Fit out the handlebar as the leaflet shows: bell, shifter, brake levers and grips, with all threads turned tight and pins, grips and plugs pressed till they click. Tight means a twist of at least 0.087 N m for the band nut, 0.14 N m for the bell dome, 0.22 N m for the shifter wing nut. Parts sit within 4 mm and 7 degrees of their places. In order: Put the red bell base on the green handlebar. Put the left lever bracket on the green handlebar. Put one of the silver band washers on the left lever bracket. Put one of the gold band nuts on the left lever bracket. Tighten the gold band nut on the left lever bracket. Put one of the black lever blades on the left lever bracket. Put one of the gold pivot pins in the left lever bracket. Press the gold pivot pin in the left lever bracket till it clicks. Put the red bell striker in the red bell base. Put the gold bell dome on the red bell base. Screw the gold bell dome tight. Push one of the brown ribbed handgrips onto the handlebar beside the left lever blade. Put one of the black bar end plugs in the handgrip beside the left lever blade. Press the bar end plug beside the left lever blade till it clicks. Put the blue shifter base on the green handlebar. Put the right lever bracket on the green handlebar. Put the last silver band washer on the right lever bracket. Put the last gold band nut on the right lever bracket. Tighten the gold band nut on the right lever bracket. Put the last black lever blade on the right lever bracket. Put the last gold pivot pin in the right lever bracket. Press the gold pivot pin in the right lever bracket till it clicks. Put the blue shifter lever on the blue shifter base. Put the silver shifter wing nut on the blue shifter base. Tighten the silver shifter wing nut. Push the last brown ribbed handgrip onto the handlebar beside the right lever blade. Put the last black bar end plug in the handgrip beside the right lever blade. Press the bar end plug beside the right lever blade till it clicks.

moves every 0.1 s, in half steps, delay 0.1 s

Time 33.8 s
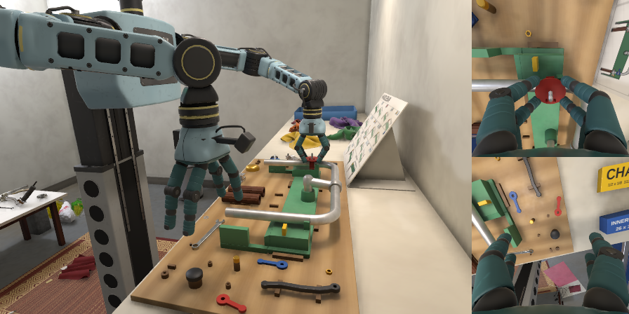C515 R485548359500600500445500416112t519434631i519566631m481566631r481434631e412478349 L561567484500600500595500468030t519523631i519477631m481477631r481523631e520487547

hold
hold
hold
Lt500497500i500505499m500504499r500495499
Lt500501500i500499500m500499500r500499500
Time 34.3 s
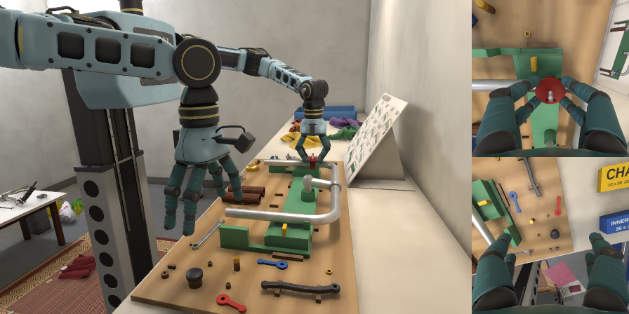C515 R485548359500600500445500416112t519434631i519566631m481566631r481434631e412478349 L561567484500600500595500468030t519523631i519477631m481477631r481523631e520487546

Lt500502500i500498500m500498500r500502500
Lt500504500i500496500m500496500r500504500
Lt500506500i500494500m500494500r500506500
hold
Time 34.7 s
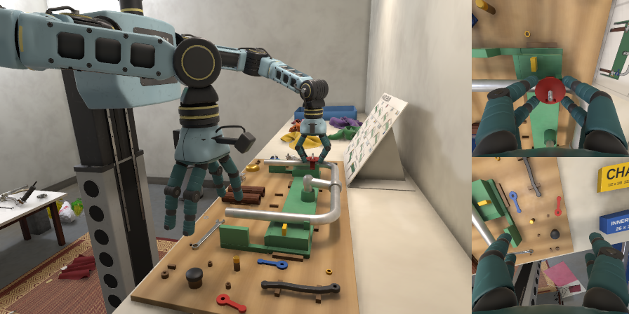C515 R485548359500600500445500416112t519434631i519566631m481566631r481434631e412478349 L561567484500600500595500468036t519526631i519474631m481474631r481526631e520487546

Li500497500m500497500
hold
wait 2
L499492501
L499478501
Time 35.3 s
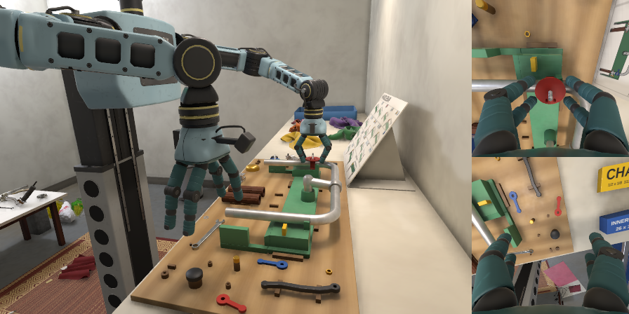C515 R485548359500600500445500416112t519434631i519566631m481566631r481434631e412478349 L561567484500600500595500468044t519530631i519470631m481470631r481530631e520487546

L499460501
L498446504
L498446504
L498456504
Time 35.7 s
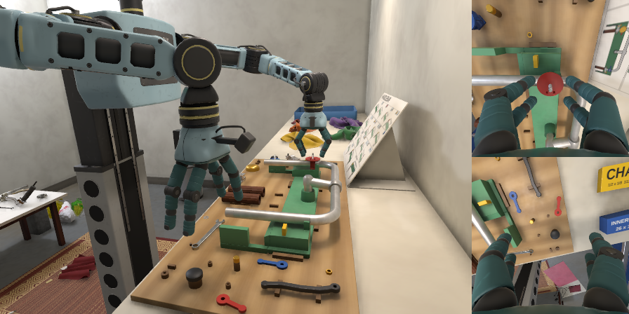C515 R485548359500600500445500416112t519434631i519566631m481566631r481434631e412478349 L561560484500600500595500468044t519530631i519470631m481470631r481530631e520485547

L499472501
hold
hold
hold
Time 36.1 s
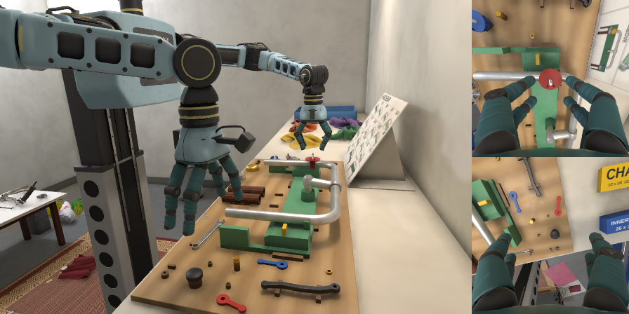C515 R485548359500600500445500416112t519434631i519566631m481566631r481434631e412478349 L561556484500600500595500468044t519530631i519470631m481470631r481530631e520482549

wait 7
L498502513500510500500t500495500i500505500m500505500r500495500
L495502524500524500500
L492502542500546500500i500505500m500505500r500495500
L490502560500568500500t500497500i500506499m500506499r500494499
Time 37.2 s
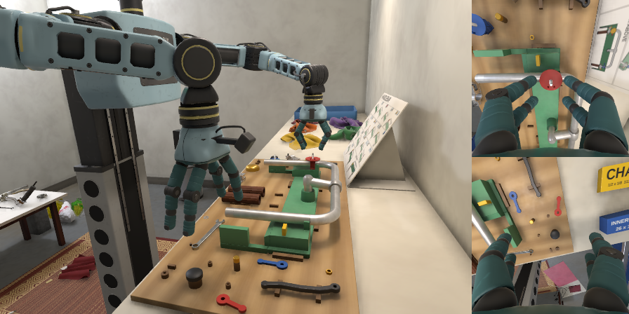C515 R485548359500600500445500416112t519434631i519566631m481566631r481434631e412478349 L561556485500600500593500464037t519527631i519473631m481473631r481527631e520482550

L488504576500584500500t500488497i500519494m500518495r500481494
L486504583499594501500t500496499i500507498m500507498r500493498
L486504586499600501500t500502501i500496501m500496501r500505501e476486554
L485504587500602500500r500510503
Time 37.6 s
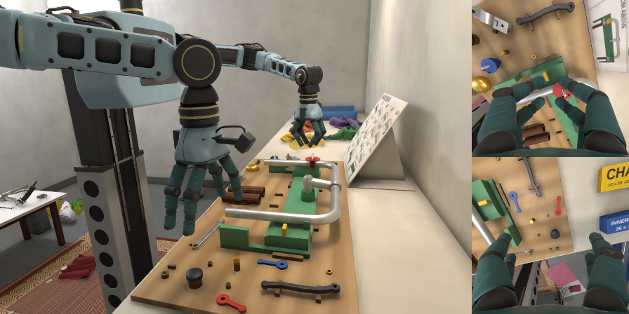C515 R485548359500600500445500416112t519434631i519566631m481566631r481434631e412478349 L559556495500600500571500430016t519518629i519486628m481485628r481514628e517481558

L485502587500604500500
L483502588500604500500
L485502587500604500500
L486504589500604500500
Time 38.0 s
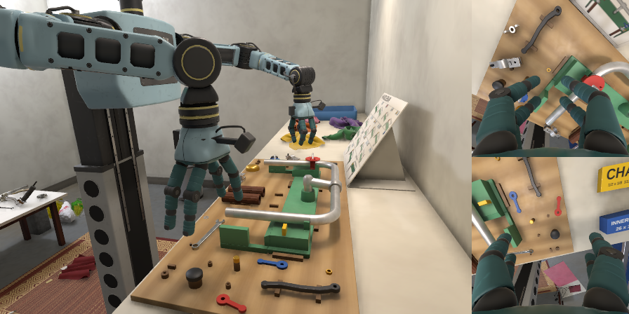C515 R485548359500600500445500416112t519434631i519566631m481566631r481434631e412478349 L557556509500600500522500403030t519523631i519477631m481477631r481523631e511480569

L486510589500604500500
L486518589501604501500
L485530587501604501500
L485540587501602501500
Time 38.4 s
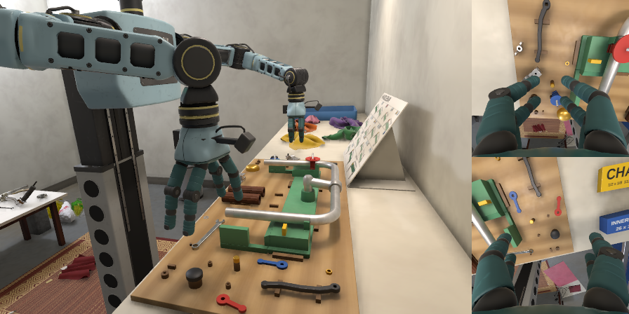C515 R485548359500600500445500416112t519434631i519566631m481566631r481434631e412478349 L555557522501600500466500406031t519524631i519477631m481477631r481524631e504479577

L485548584500600500500
L487548580500592500500
L487542566500576500500
L492532551500556500500
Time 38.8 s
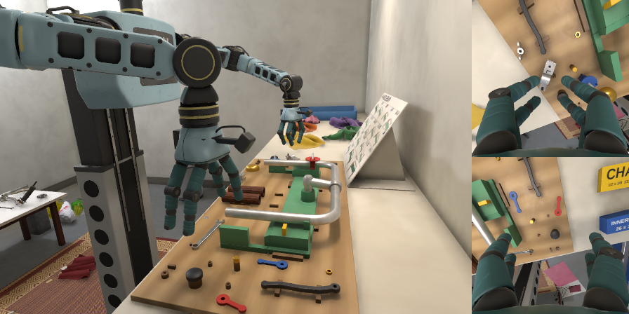C515 R485548359500600500445500416112t519434631i519566631m481566631r481434631e412478349 L553564535500600500422500437031t519524631i519477631m481477631r481524631e498480583

L496520531500534500500
L498510515500518500500
L498506507
hold
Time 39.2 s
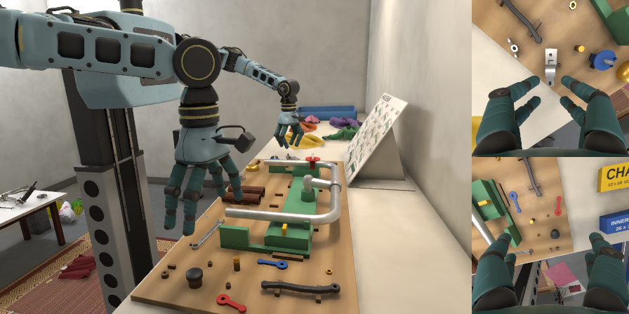C515 R485548359500600500445500416112t519434631i519566631m481566631r481434631e412478349 L552567541500600500409500458031t519524631i519477631m481477631r481524631e496481585

hold
L500502503
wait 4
L501510499
L505518493
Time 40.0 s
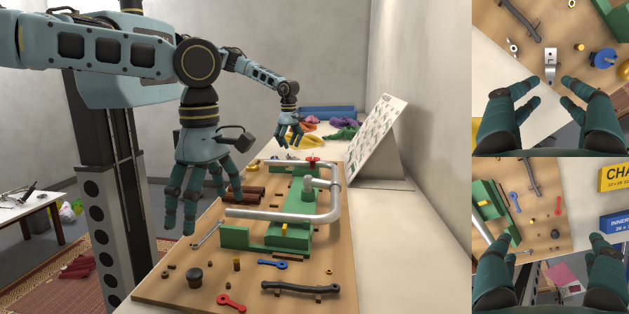C515 R485548359500600500445500416112t519434631i519566631m481566631r481434631e412478349 L552567542500600500409500459031t519524631i519477631m481477631r481524631e496481585

L508532485500498500500e528502477
L509540481
L509544483
L506544489
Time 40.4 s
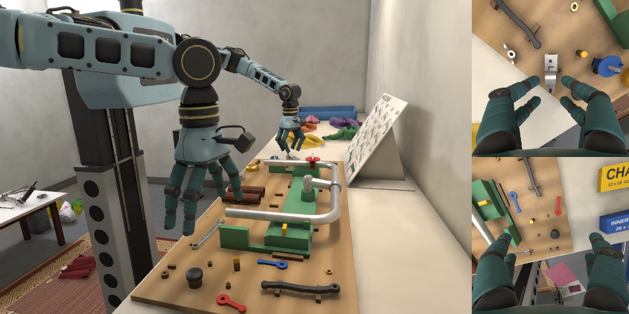C515 R485548359500600500445500416112t519434631i519566631m481566631r481434631e412478349 L553572539500600500409500459031t519524631i519477631m481477631r481524631e499482582

L503540494
L500536500
L499528501
L500522503
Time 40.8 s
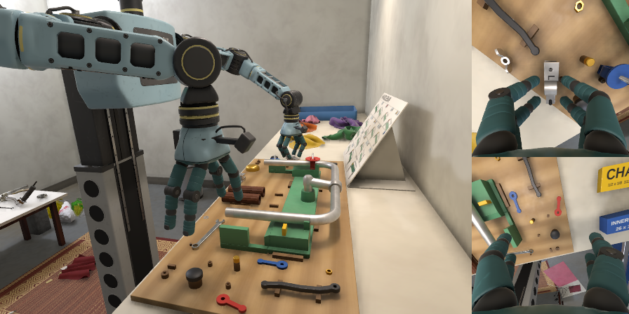C515 R485548359500600500445500416112t519434631i519566631m481566631r481434631e412478349 L554578538500600500409500458031t519524631i519477631m481477631r481524631e502484579

hold
hold
hold
hold
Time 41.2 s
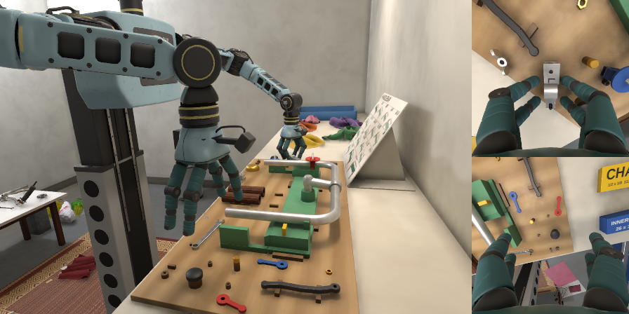C515 R485548359500600500445500416112t519434631i519566631m481566631r481434631e412478349 L554580538500600500409500459031t519524631i519477631m481477631r481524631e503484579

Lt500495500i500504500m500505500r500495500
Lm500509500
Lt500495500i500504500m500504500r500495500
Lt500495500i500504500m500504500r500495500
Lt500495500i500504500m500503500r500495500
Lt500499500i500504500
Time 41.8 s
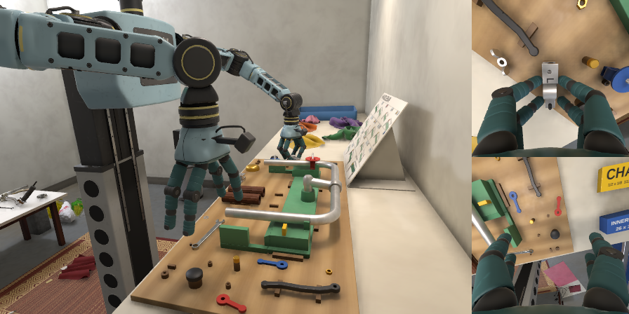C515 R485548359500600500445500416112t519434631i519566631m481566631r481434631e412478349 L554580538500600500409500459021t519518631i519481631m481483631r481518631e502484579

Lt500491496i500514495m500513495r500487495
Lt500482491i500527487m500525487r500475487
Lt499477488i500533481m500530482r500470481
Lm500529483r500472483
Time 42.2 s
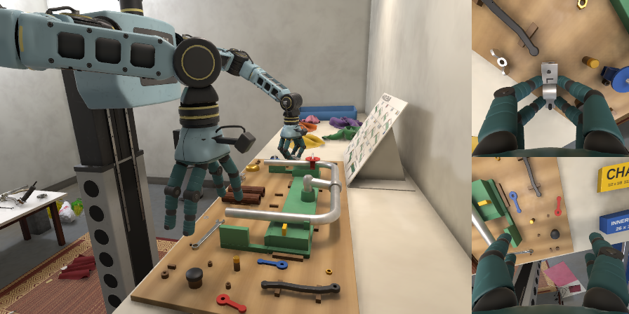C515 R485548359500600500445500416112t519434631i519566631m481566631r481434631e412478349 L554580538500600500409500459016t519515630i519483631m481486630r481513630e502484579

Lt500477488i500535478m500532480r500470481
Li500536478m500533479r500470481
Lr500469481
Li500536477
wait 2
L499498501
L499492501
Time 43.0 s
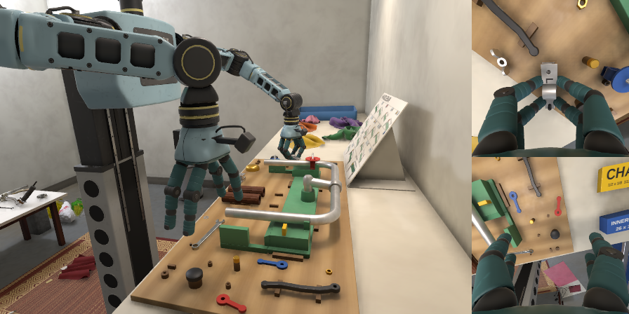C515 R485548359500600500445500416112t519434631i519566631m481566631r481434631e412478349 L554580538500600500409500459015t519515630i519483631m481486630r481512629e503484579

L497478500500496500500
L494462497500490500500
L489440491499478501500
L481422485500466503500
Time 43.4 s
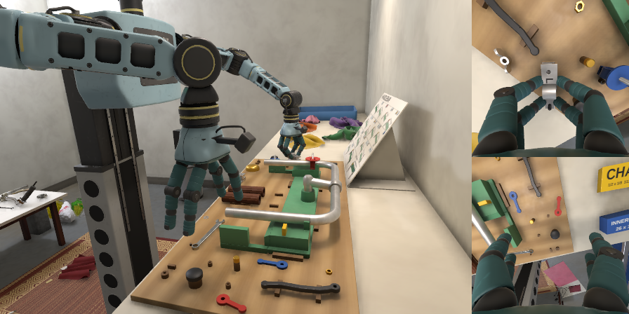C515 R485548359500600500445500416112t519434631i519566631m481566631r481434631e412478349 L553577537500600500410500457015t519515630i519483631m481486630r481512629e502483580

L471422475501450504500
L463434466503436506500
L455458457504420507500
L450476451505408506500
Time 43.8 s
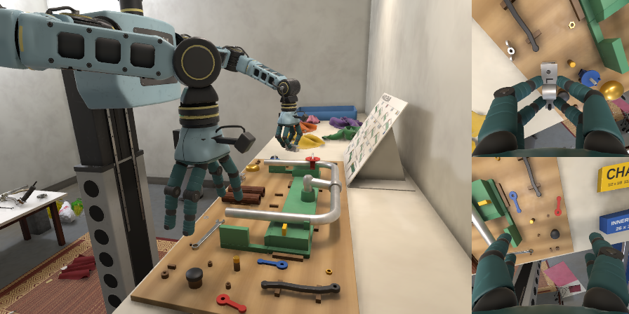C515 R485548359500600500445500416112t519434631i519566631m481566631r481434631e412478349 L550565534499600500422499437015t519515630i519483631m481486630r481512629e499480583

L444492448505402506500
L443498446508398506500
L442500445508398506500e525502477
L442502445508396506500e527500476
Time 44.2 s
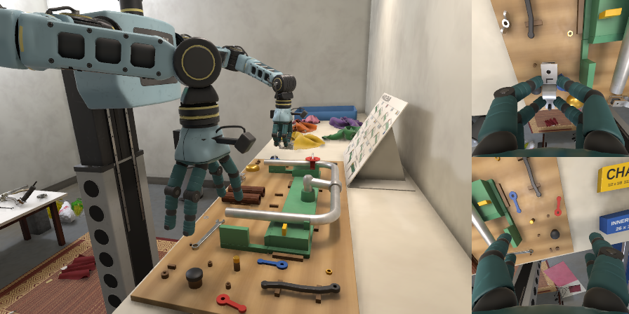C515 R485548359500600500445500416112t519434631i519566631m481566631r481434631e412478349 L541562525495600502464500407015t519515630i519483631m481486630r481512629e499480582

L442502445510396505500e528498474
L442502445510396505500
L442502445513398505500
L443502446514398503500
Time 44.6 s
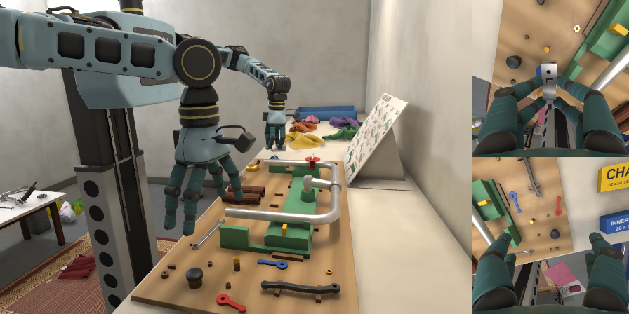C515 R485548359500600500445500416112t519434631i519566631m481566631r481434631e412478349 L532562516491600503519505402015t519515630i519483631m481486630r481512629e502481579

L442504445514398503500i500537476r500470482
L443508446514398503500
L446520449514404503500
L450534454513412502500
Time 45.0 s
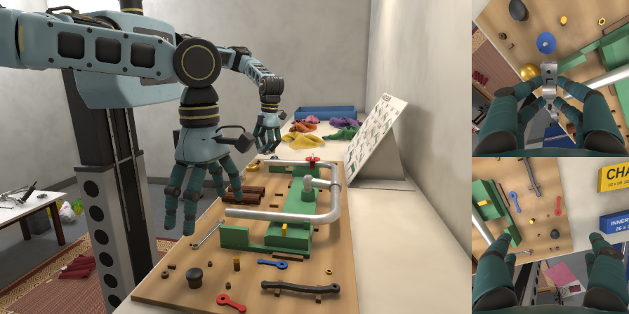C515 R485548359500600500445500416112t519434631i519566631m481566631r481434631e412478349 L523562507487599505568512428015t519515630i519483631m481487630r481512629e506482575

L459540464511430501500
L470540476508450500500
L482528486506470500500
hold
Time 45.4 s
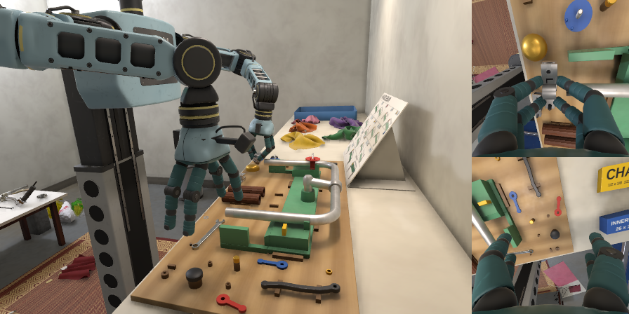C515 R485548359500600500445500416112t519434631i519566631m481566631r481434631e412478349 L516568500484599506591517462015t519515630i519483631m481487630r481512629e510486570

L496508498
hold
hold
hold
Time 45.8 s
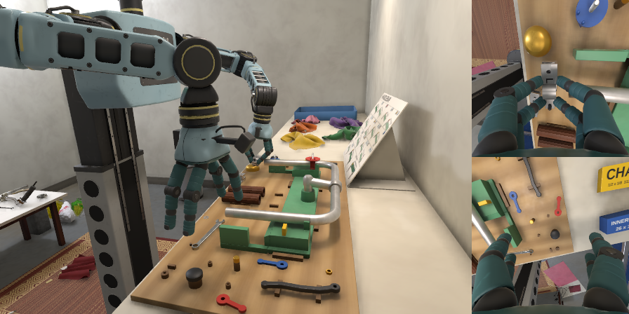C515 R485548359500600500445500416112t519434631i519566631m481566631r481434631e412478349 L515570499484599506593517469015t519515630i519483631m481487630r481512629e510487568

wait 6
L503502503
L506502503e512494484
L511502501499502501500
L514500498499504501500
L517500498i500537475r500471483
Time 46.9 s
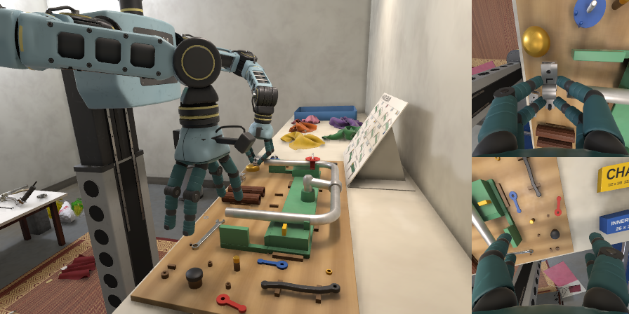C515 R485548359500600500445500416112t519434631i519566631m481566631r481434631e412478349 L516570499484599506593517468015t519515630i519483631m481487630r481512629e511487568

L517500498499504501500
L516502499
L513502499
L510502499
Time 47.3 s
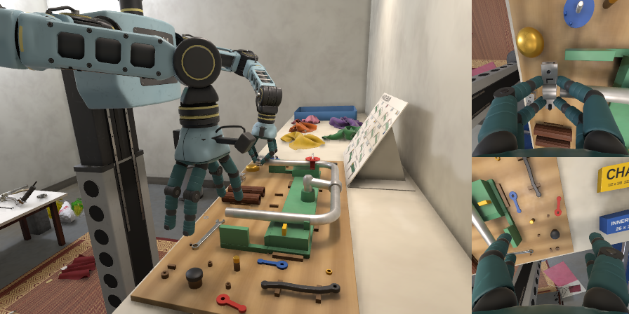C515 R485548359500600500445500416112t519434631i519566631m481566631r481434631e412478349 L519569499483598505592518466015t519515630i519484630m481487630r481512630e512487567

L507504499499502499500
L504504502499502496500
L503504503499500493500
L504504502496500490500
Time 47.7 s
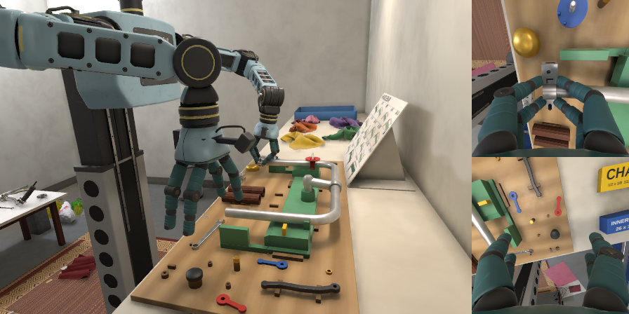C515 R485548359500600500445500416112t519434631i519566631m481566631r481434631e412478349 L520570498483598505592517465015t519515630i519484630m481487630r481512630e512487566

L504504502496500487500
L506504500495500486500
L507502502494500484500
L508502500494500484500
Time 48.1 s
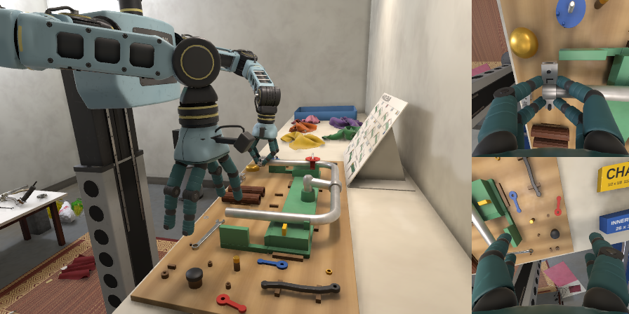C515 R485548359500600500445500416112t519434631i519566631m481566631r481434631e412478349 L520570498489599504593512465015t519515630i519484630m481486630r481512629e511487567

L508502500494498484500
L510502499495498486500m500534478r500472484
hold
hold
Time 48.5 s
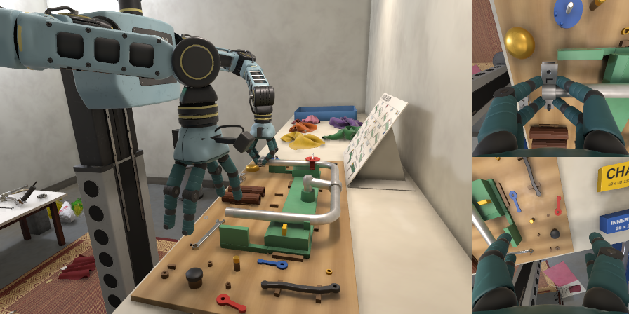C515 R485548360500600500445500416112t519434631i519566631m481566631r481434631e412478349 L520570498497600501594504465015t519514630i519483630m481486630r481511629e510487569

hold
L511502501499500496500
hold
hold
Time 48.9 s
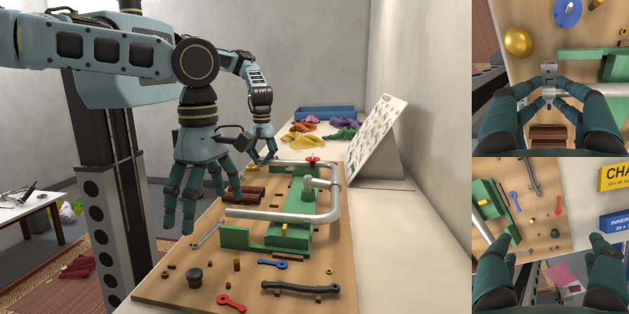C515 R485548360500600500445500416112t519434631i519566631m481566631r481434631e412478349 L520570498498600501594502465015t519514630i519483630m481486630r481511630e510487570

hold
L510500499500498500500
L508500500501498504500
L504500502502498509500
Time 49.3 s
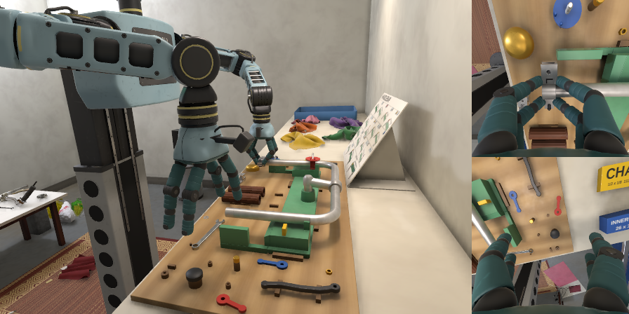C515 R485548359500600500445500416112t519434631i519566631m481566631r481434631e412478349 L520570498498600501594502465015t519514630i519483630m481486630r481511630e510487570

L498500504504500513500
L494498505505500517500
L490498507506500519500
L487498506505500517500t499478489i500538474
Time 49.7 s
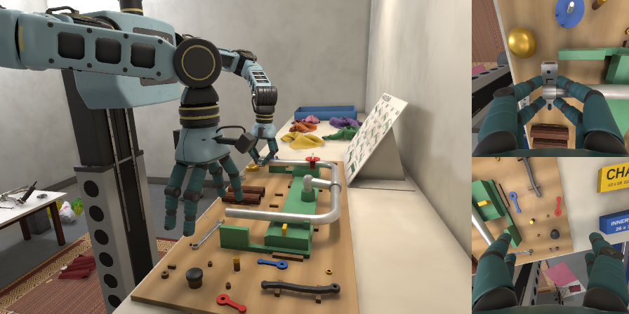C515 R486548359500600500445500416112t519434631i519566631m481566631r481434631e412478349 L520570498491600503593510465015t519515630i519483630m481486630r481512630e511487568

L487498506504500513500
hold
hold
hold
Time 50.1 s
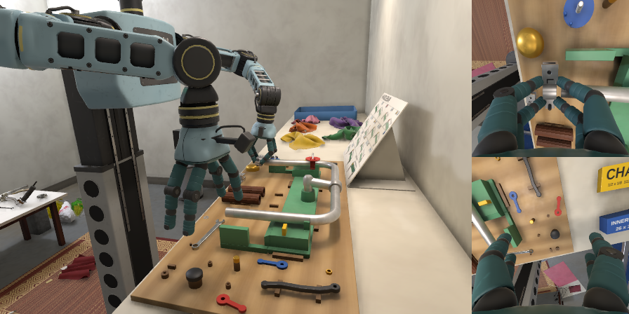C515 R485548359500600500445500416112t519434631i519566631m481566631r481434631e412478349 L518569499484599505592517465015t518515630i519484630m481486630r481512630e511487567

hold
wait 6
L501502501500498500500
L504502502499498501500
L508502500499496501500
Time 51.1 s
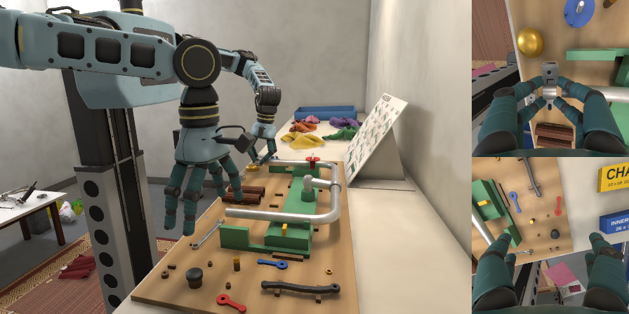C515 R485548359500600500445500416112t519434631i519566631m481566631r481434631e412478349 L518569499484599505592517466015t518515630i519484630m481486630r481512630e511487567

L508502500499496501500
L508502500
L507504499
L506504500499500499500
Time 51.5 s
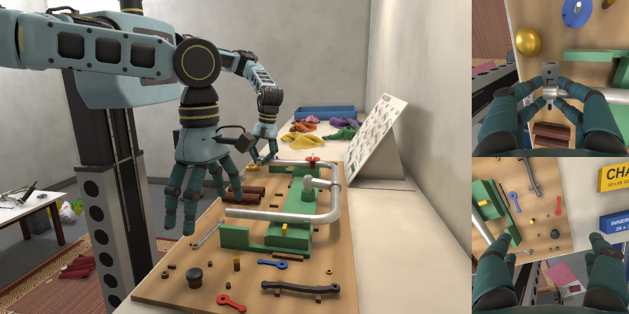C515 R485548359500600500445500416112t519434631i519566631m481566631r481434631e412478349 L520570499483598504593518467015t518515630i519484630m481486630r481512630e511487567

L506504500497500497500
L504504502496500493500
L504504502495500488500
L504504502494500484500
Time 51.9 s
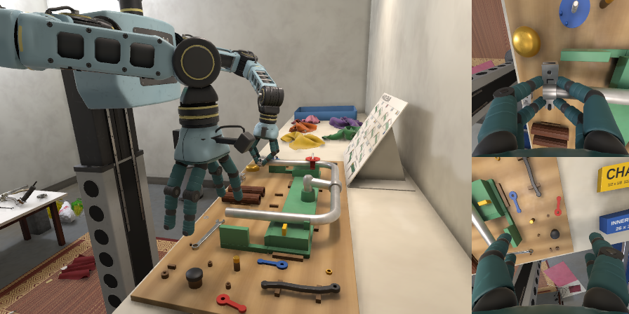C515 R485548359500600500445500416112t519434631i519566631m481566631r481434631e412478349 L520570498484599503593516467015t518515630i519484630m481486630r481512630e511487567

L506504500495498483500
L508502500495498483500
L508502500494498484500
L510502499495500486500
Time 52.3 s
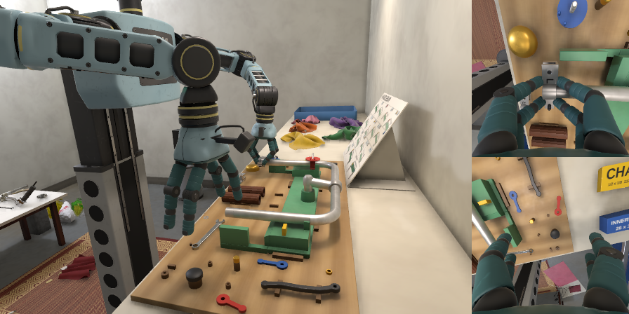C515 R485548360500600500445500416112t519434631i519566631m481566631r481434631e412478349 L520570498492600501594508467015t518515630i519484630m481486630r481511630e510487569

hold
L508502500497500494500
Lt501477489m499535477r499473484
hold
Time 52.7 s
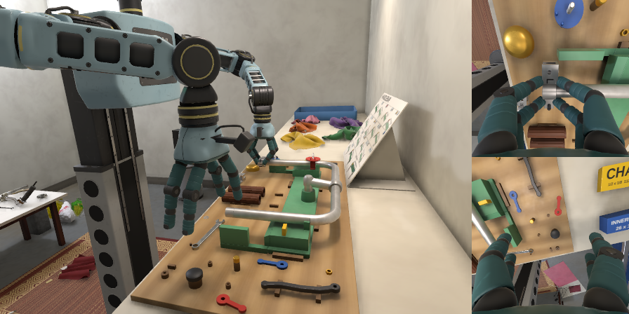C515 R485548360500600500445500416112t519434631i519566631m481566631r481434631e412478349 L520570498498600499594502466015t518515630i519484630m481486630r481511630e509487570

hold
L506502500500498500500
L504500502501498504500
L500500503502498509500
L494500505505500514500
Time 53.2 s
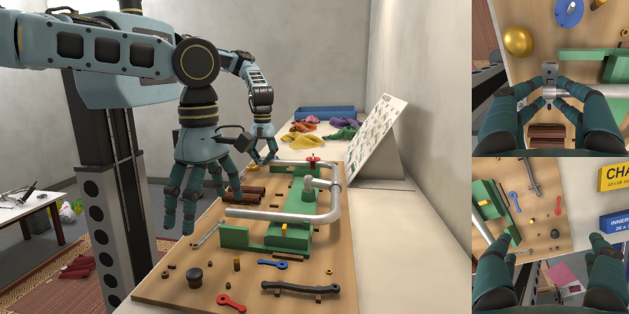C515 R485548359500600500445500416112t519434631i519566631m481566631r481434631e412478349 L521570498497600499594502467015t519515630i519484630m481486630r481511630e509487570

L490500507506500519500
L485498508508500520500i499537474m499533478r499472483
L487498506505500517500t500477489i499536475m499533479r499471483
L488498505504500513500
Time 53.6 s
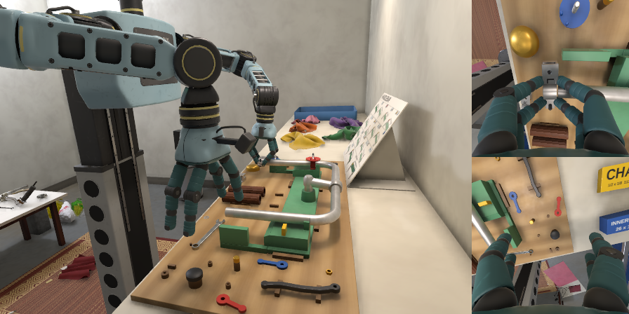C515 R486548359500600500445500416112t519434631i519566631m481566631r481434631e412478349 L520570499488599502594512467015t519516630i519484630m481487629r481513630e510487569

hold
hold
hold
hold
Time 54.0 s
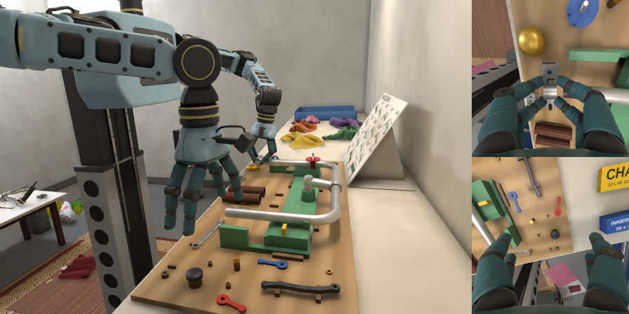C515 R485548359500600500445500416112t519434631i519566631m481566631r481434631e412478349 L518570499483598504593517467015t519516630i519484630m481487629r481513630e511487568

Li499536475m499532479r499470482
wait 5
L501502501
L504502502e512494484
L508502500500502500500
L510502499
